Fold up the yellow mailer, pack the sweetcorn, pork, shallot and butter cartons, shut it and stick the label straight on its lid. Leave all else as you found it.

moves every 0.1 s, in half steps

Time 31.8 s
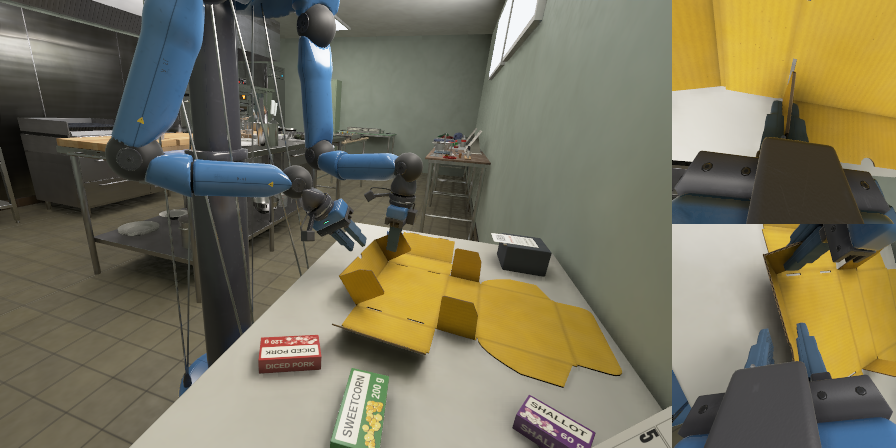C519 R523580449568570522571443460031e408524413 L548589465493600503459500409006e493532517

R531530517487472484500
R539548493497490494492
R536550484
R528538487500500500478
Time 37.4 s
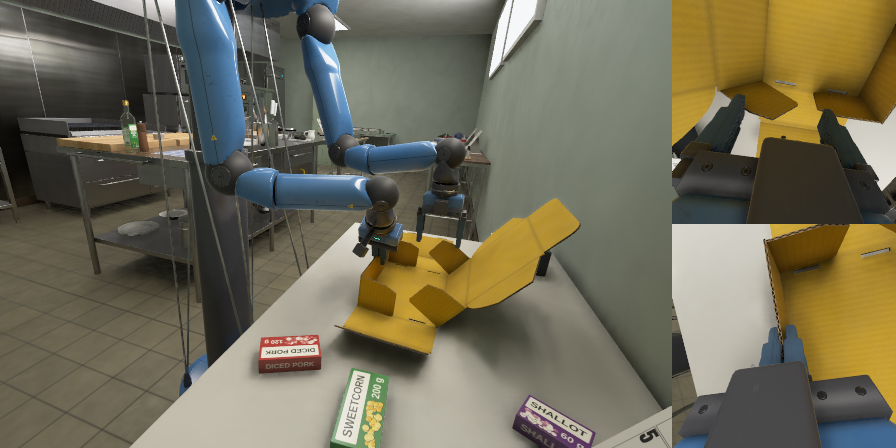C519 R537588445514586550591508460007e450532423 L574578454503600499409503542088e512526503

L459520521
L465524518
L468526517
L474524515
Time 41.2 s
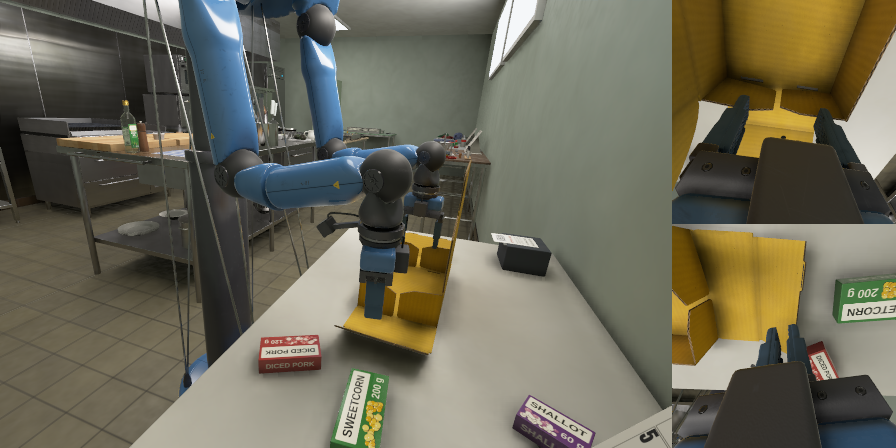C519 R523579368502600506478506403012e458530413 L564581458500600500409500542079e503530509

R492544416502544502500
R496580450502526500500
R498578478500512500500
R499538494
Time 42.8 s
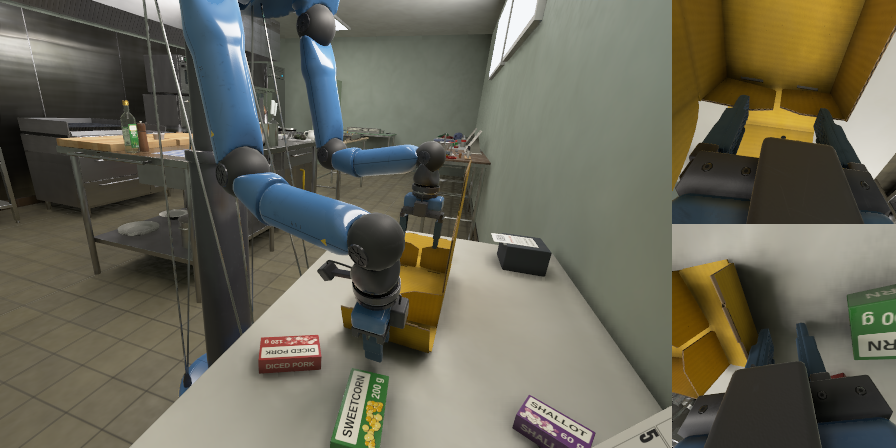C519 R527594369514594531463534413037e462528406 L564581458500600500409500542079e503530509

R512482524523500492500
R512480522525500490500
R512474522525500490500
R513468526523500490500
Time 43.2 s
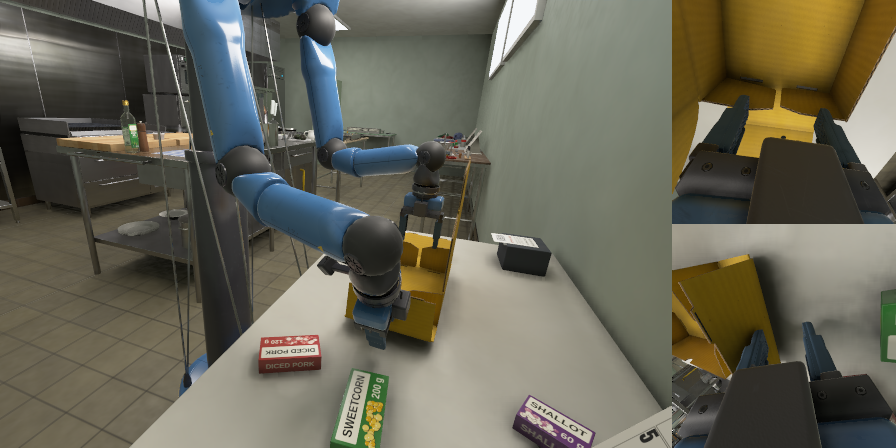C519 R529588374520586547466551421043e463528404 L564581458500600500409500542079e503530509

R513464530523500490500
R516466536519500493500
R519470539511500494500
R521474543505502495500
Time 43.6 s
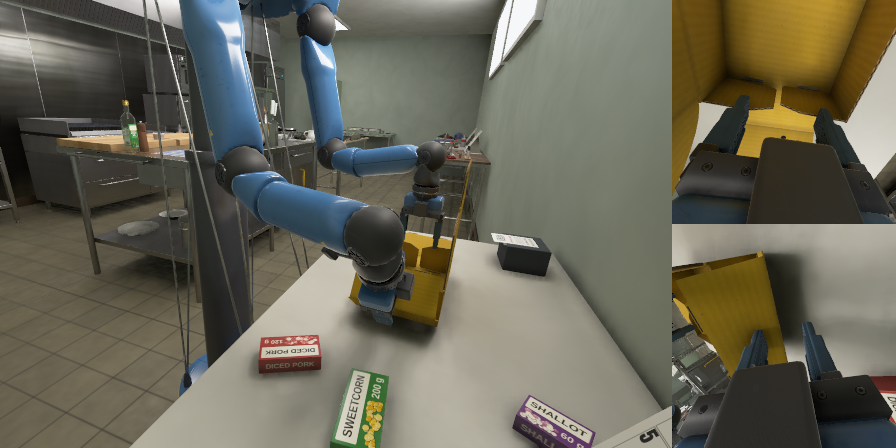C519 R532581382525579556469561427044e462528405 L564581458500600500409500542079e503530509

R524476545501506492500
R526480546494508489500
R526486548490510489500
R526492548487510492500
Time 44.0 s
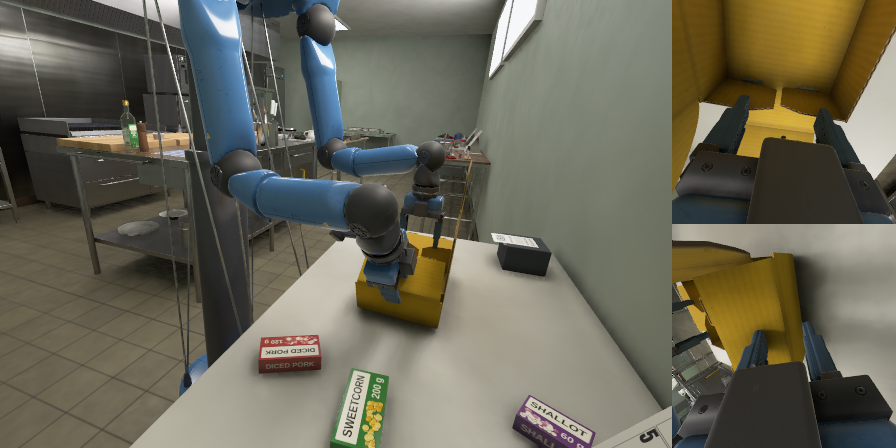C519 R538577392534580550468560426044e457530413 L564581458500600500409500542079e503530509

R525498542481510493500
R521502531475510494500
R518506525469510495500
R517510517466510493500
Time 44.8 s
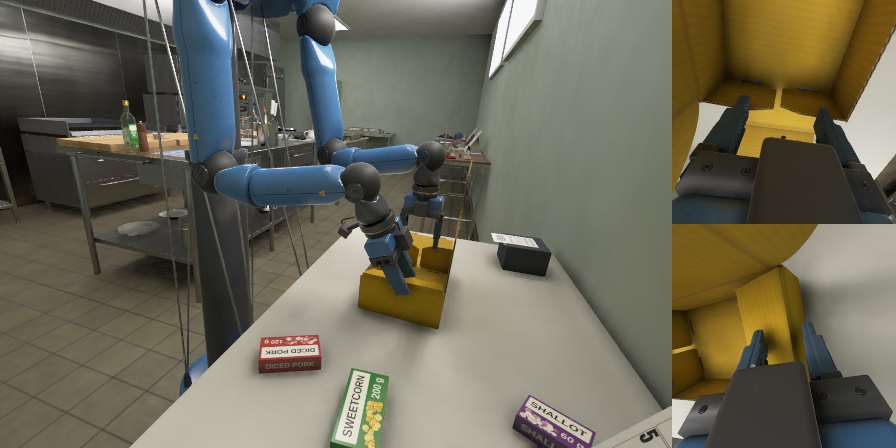C519 R544581400548588503462524411044e442532425 L564581458500600500409500542079e503530509

R507532495464504492500
R507536491464504492496
R504536489464502492500
R502534489472502492483
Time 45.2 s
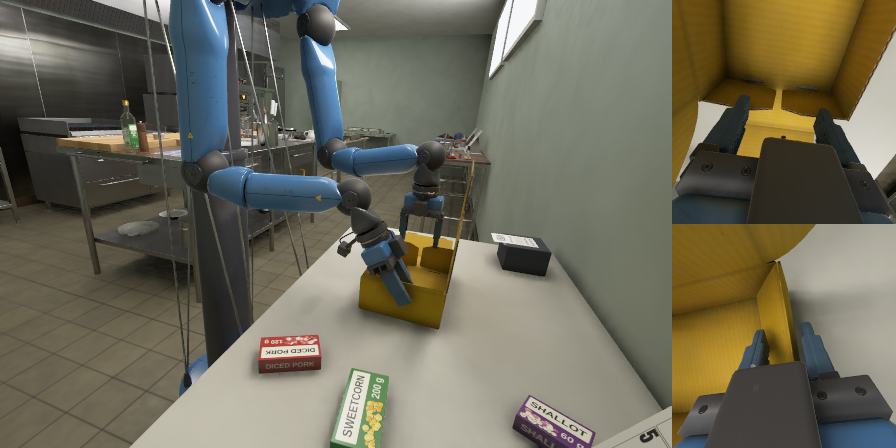C519 R545588399554582479461502408034e436532426 L564581458500600500409501542078e503530509

R501526492
R497522492498500500492
R497520492
R497518496501500504476
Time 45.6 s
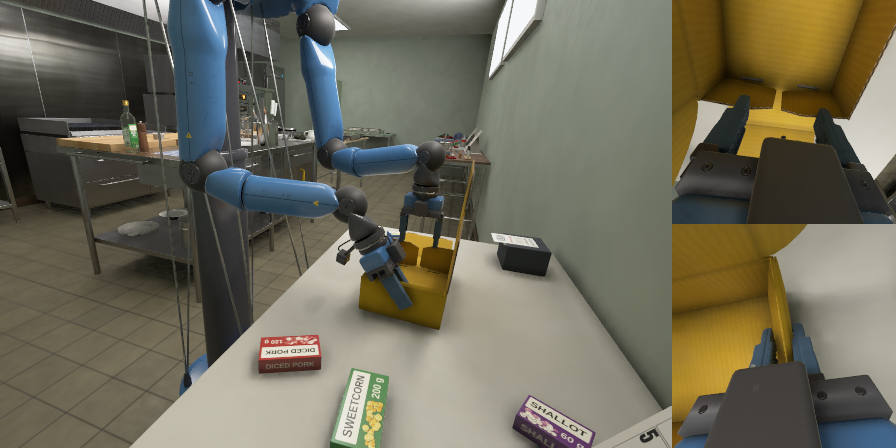C519 R545590397555580477461501408020e435532426 L564581458501600500409501542078e503530509

hold
R500510498498502502500
hold
R500510500
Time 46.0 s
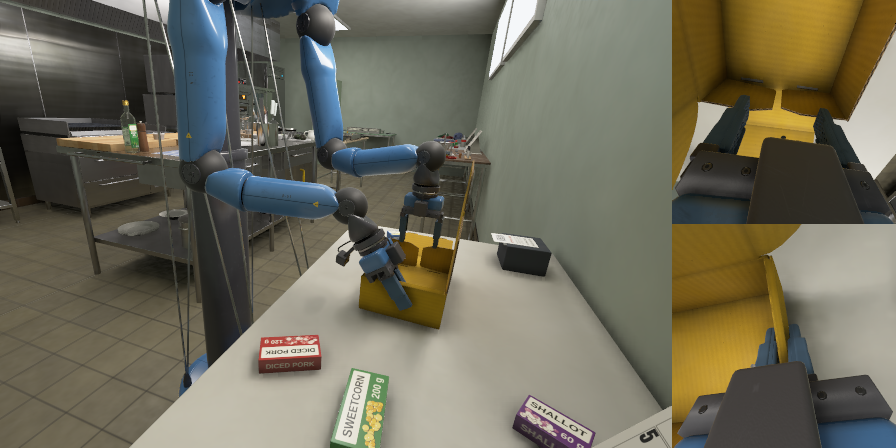C519 R545591397555580477461500408014e435532426 L564581458500600500409500542078e503530509

hold
hold
hold
hold
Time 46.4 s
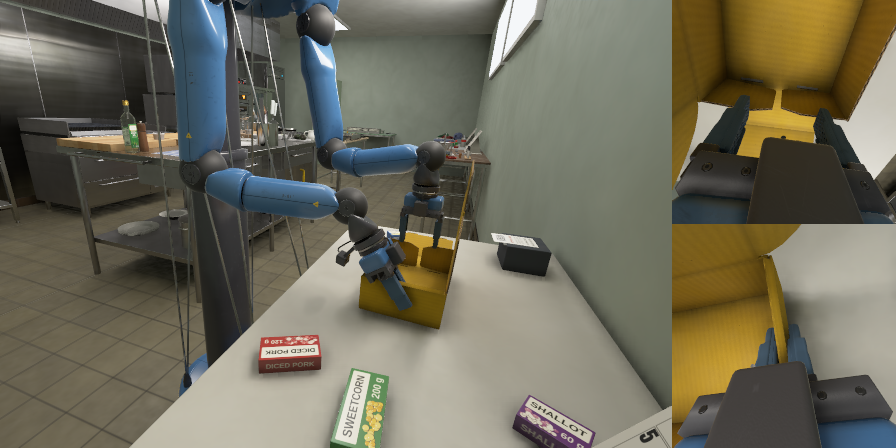C519 R545591397555580477461500408013e435532426 L564581458501600500409500542078e503530509

R500516500500502502507
R500524500
R500532500
R500536500500500502507
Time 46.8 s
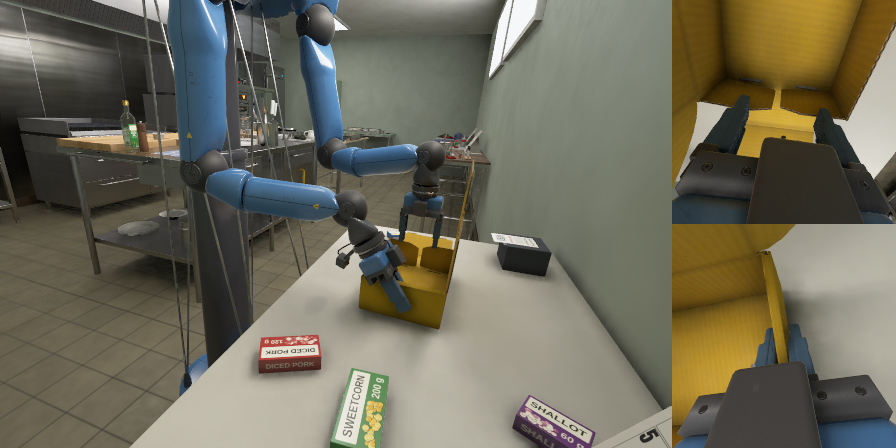C519 R545592397555580477461500408015e436532425 L564581459500600500409500542078e503530509

R500532500
R500532500
hold
hold
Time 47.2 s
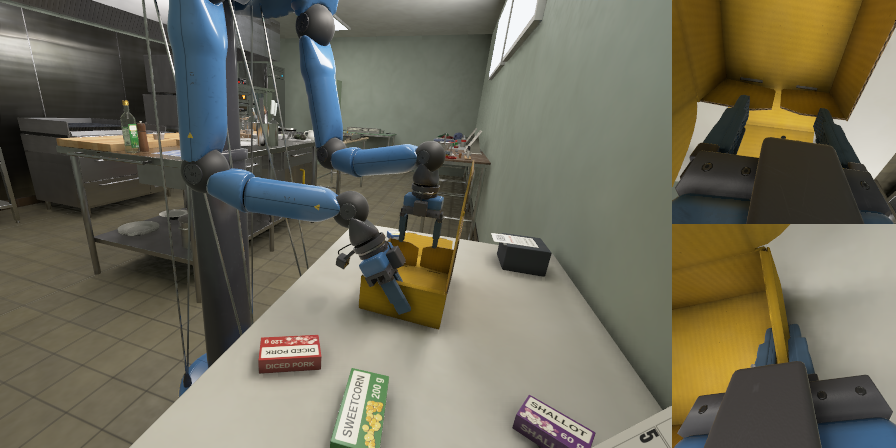C519 R545593397553581477461500408015e437532425 L564581459500600500409500542078e503530509

hold
hold
hold
R502506502498500498512
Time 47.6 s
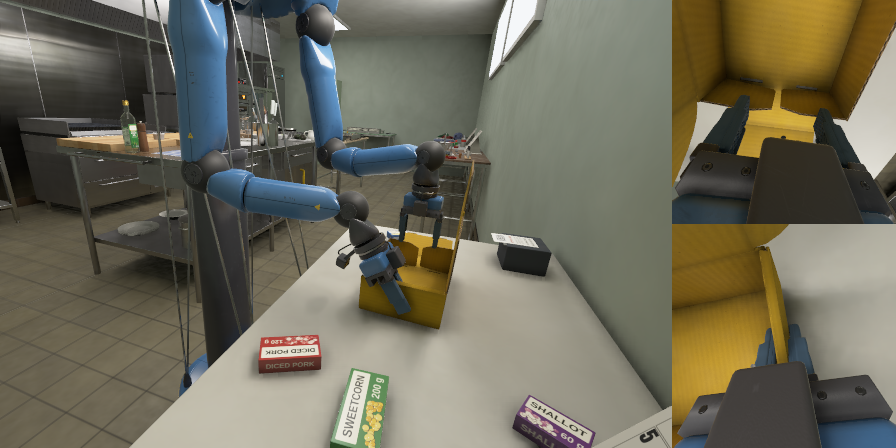C519 R545593397553582477461500408015e437532425 L564581459500600500409500542078e503530509

R502490502498500498506
R504488501
R504494499499500494500
hold
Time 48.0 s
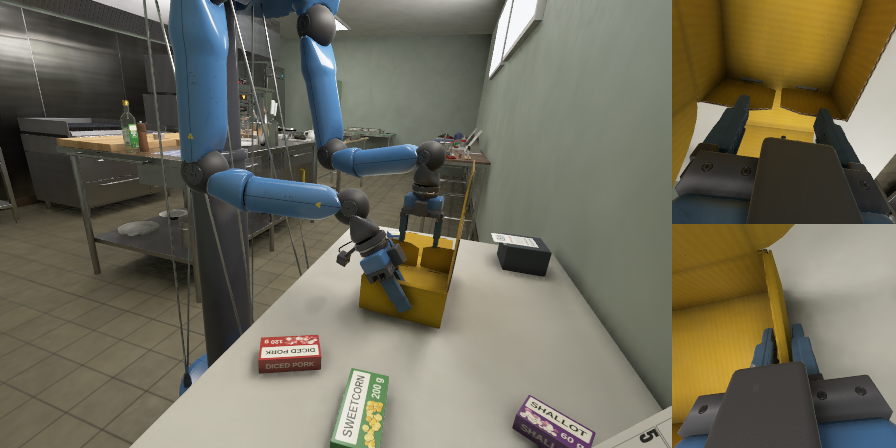C519 R545592398554581477461500408021e436532425 L564581458500600500409500542078e503530509

hold
hold
R500502498500500500479
hold
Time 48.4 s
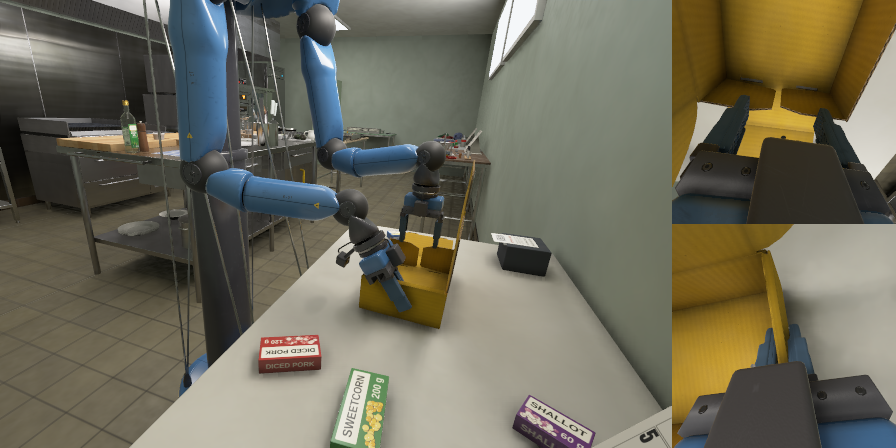C519 R545592397554581477461500408014e436532426 L564581458500600500409500542078e503530509

hold
hold
hold
hold
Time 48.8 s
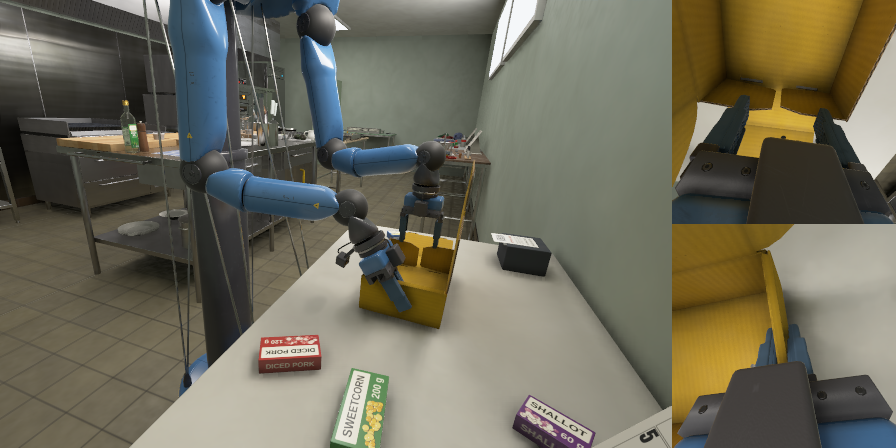C519 R545592397554581477461500408013e436532426 L564581458500600500409500542078e503530509

hold
hold
R502500500
hold
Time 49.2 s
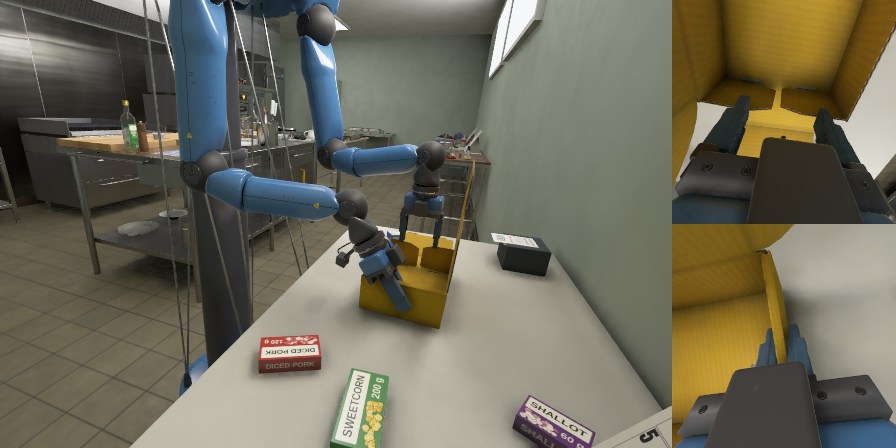C519 R545592397554581477461500408013e436532426 L564581458500600500409500542078e503530509

hold
hold
hold
R504508499500502500507
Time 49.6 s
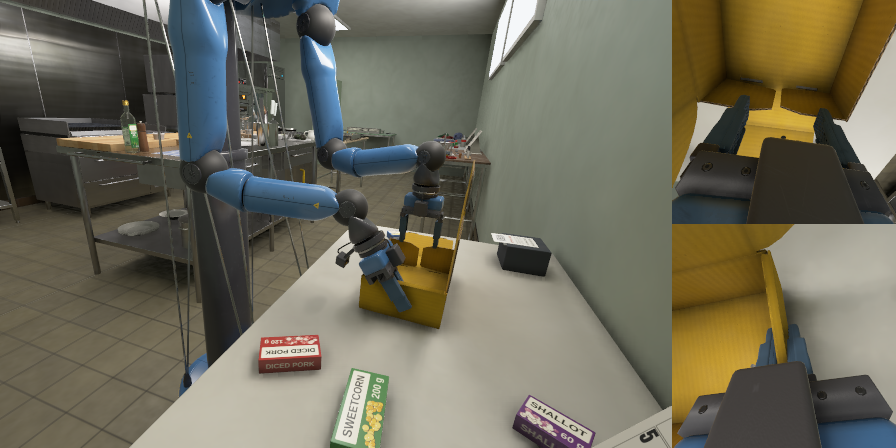C519 R545592397554581477461500408013e436532426 L564581458500600500409500542078e503530509

R504516499
R500522500
R500528500
R500530500500502502507
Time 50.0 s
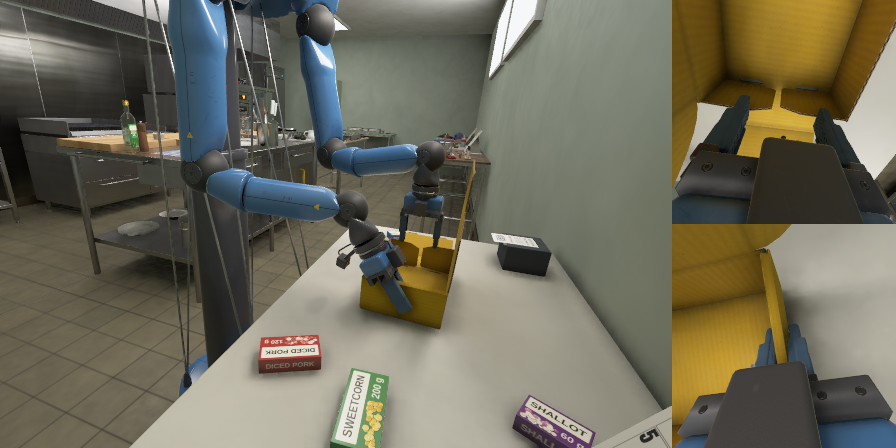C519 R545593397554581477461500408014e436532425 L564581458501600500409501542078e503530509

R500532500
hold
R500528500498500498500
hold
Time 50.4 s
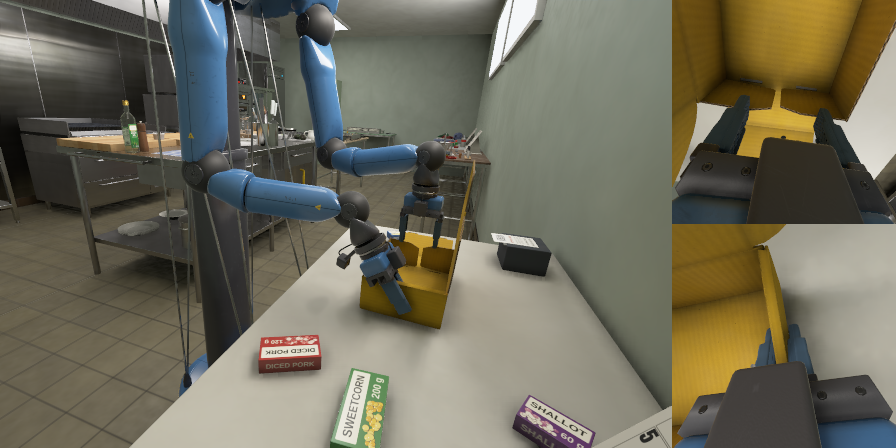C519 R545593397553582477461500408014e437532425 L564581458500600500409500542078e503530509

R502526500
hold
R502526500
hold
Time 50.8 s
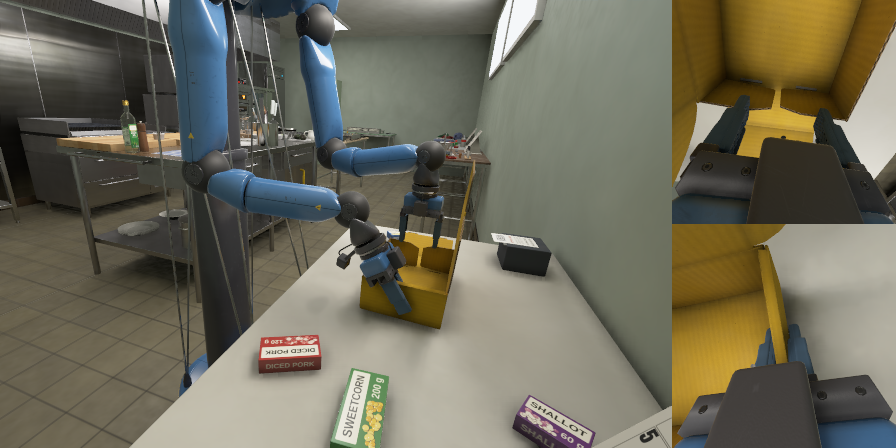C519 R545593397553582477461500408014e437532425 L564581458500600500409500542078e503530509

hold
hold
hold
hold
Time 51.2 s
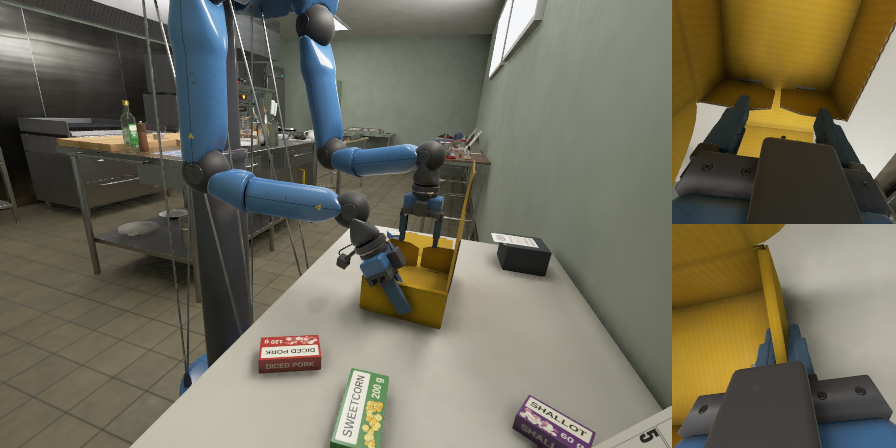C519 R545594397553582477461500408014e437532425 L564581458500600500409500542078e503530509

hold
hold
hold
R502514500499500496490
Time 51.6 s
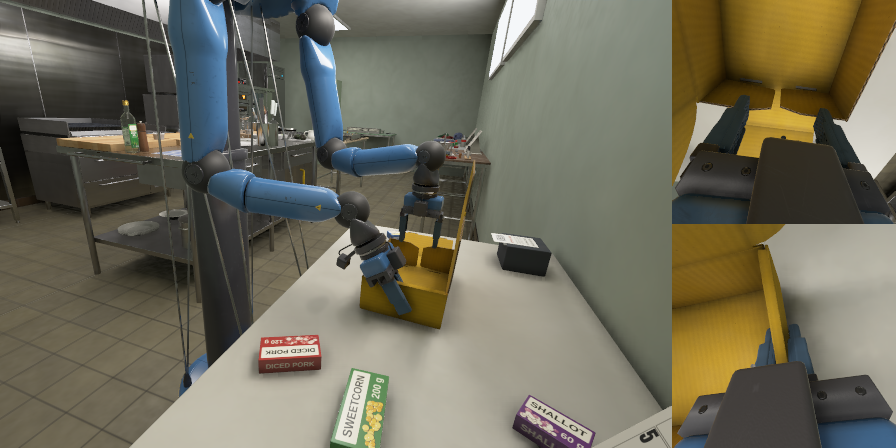C519 R545594397553582477461500408014e437532425 L564581458500600500409500542078e503530509

R502504500 L503506504500498500460
R502502500 L506484513500486500460
L512462522500470500460
R500502500 L515468530500458500500
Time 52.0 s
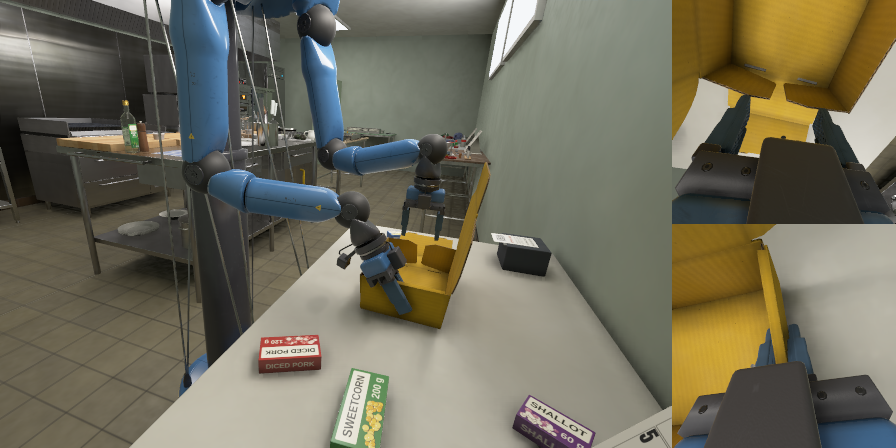C519 R545593397553582478461501408013e437532425 L566576462500600500404500527069e503530510

L514486536500450500460
L515498538500448500460
L518500537500448500465
L519502539500448500500
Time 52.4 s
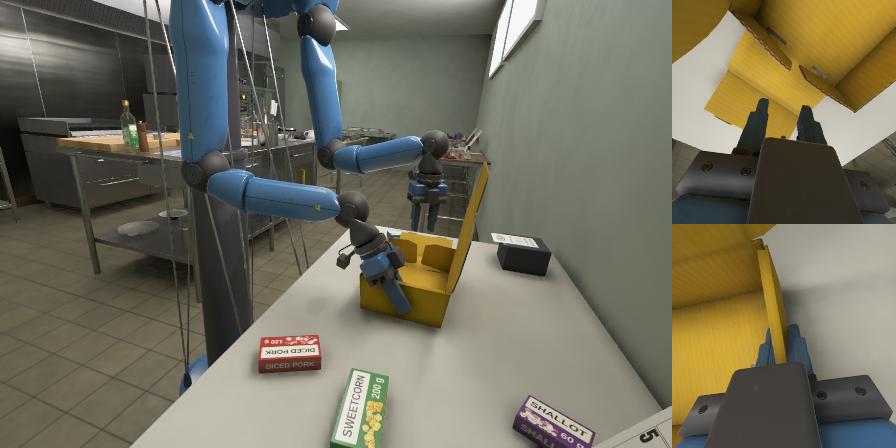C519 R545593397554581478461501408013e436532425 L569575470500600499401500487029e502530513

L517502540500448500500
L517502540500448500500
L517502542500448502500
L520506545500448502500
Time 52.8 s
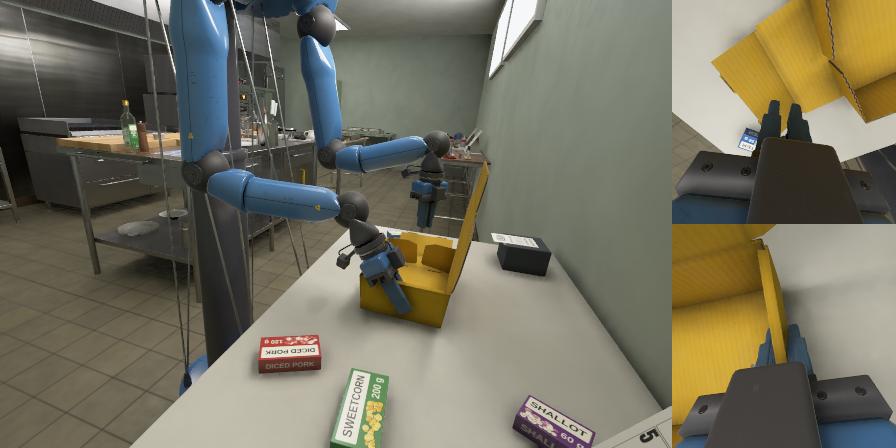C519 R545593397554581478461501408013e436532425 L573575480499600499414499449012e502530515

L522510549498446502500
L525512553496448503500
L527516554496448503500
L528522556497448505500
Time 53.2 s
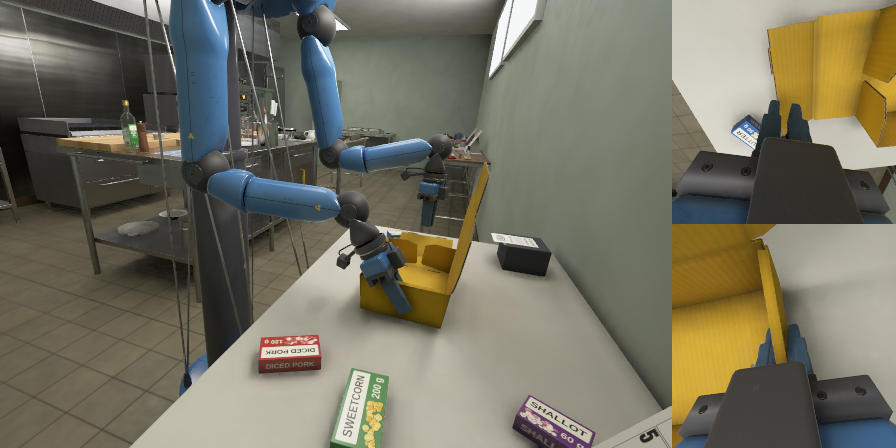C519 R545593397554581478461501408013e436532425 L579579492498600496442495419012e504530517

L525532555497452505500
L518562537498466502500
L509584519498482500500
L503558508500492498500
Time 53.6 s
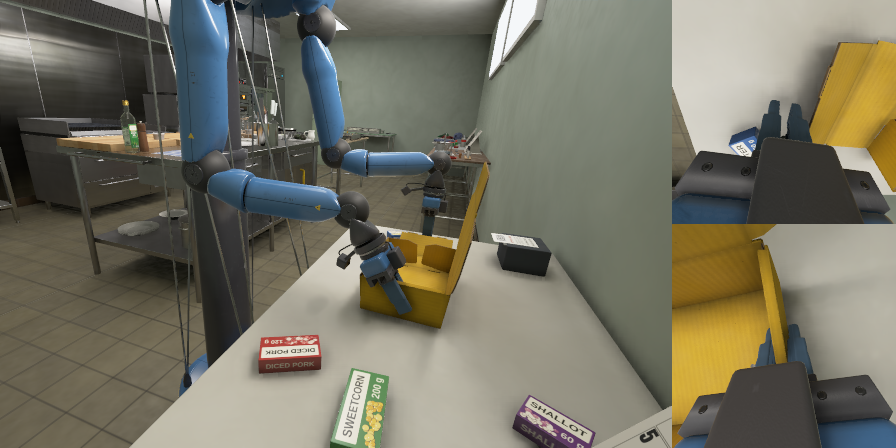C519 R545593397553582478461501408013e436532425 L582593499497600493462492408012e505530519

L500520502
hold
hold
L501518496
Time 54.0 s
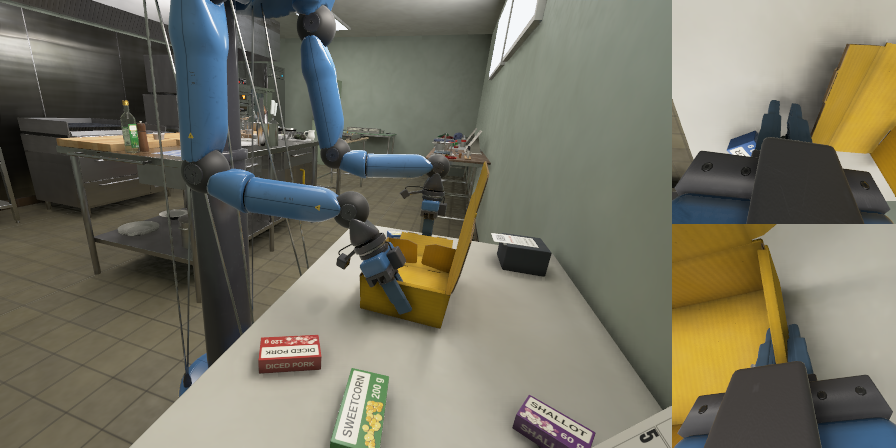C519 R545593397554581478461501408013e436532425 L582594499498600494462493408012e505530519

L500534490498502502500
L497522480489502506500
L491500471479500508506
L487490470477500508500
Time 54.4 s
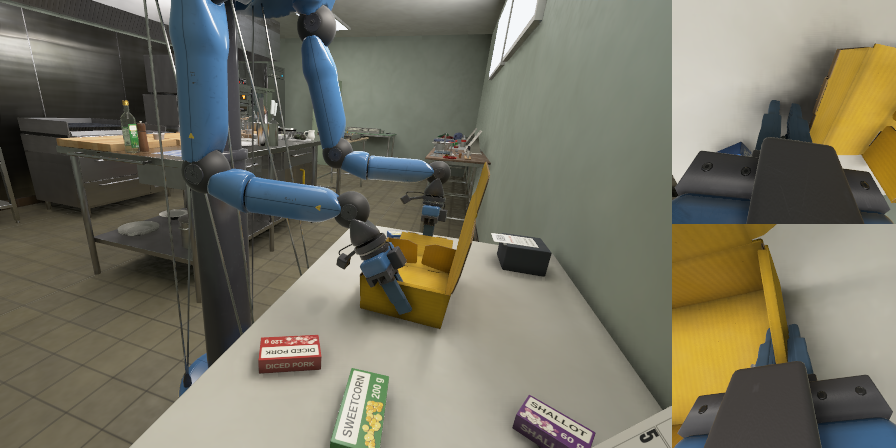C519 R545593397553582478461501408013e436532425 L581597494493598483462482409012e507530519

L485486470477500510518
L486484468477500510500
L486482468479500510518
L489482471477500510500
